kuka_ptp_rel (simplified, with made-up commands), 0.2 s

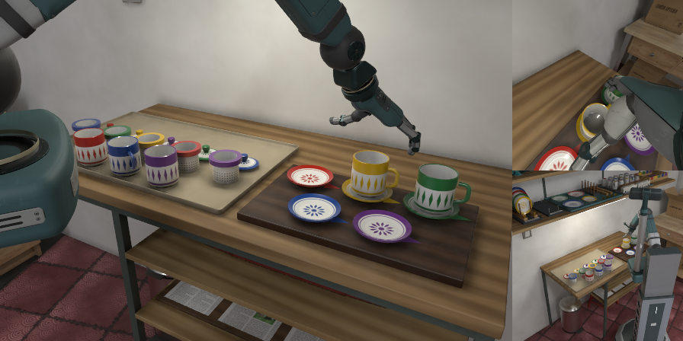R joints -3 46 90 12 55, 722 72 149, 12 50 -86, 75 -61 -25, 96, tips 15 -36 106, 21 130 107, 4 130 108. Torso joints 734. Base. Camera 162 -597 484, 37 82 -44, 91 -41 0

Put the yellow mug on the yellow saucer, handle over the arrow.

PTP_REL {A1 -0.30, A2 0.19, A3 -2.31, A4 5.57, A5 7.49}
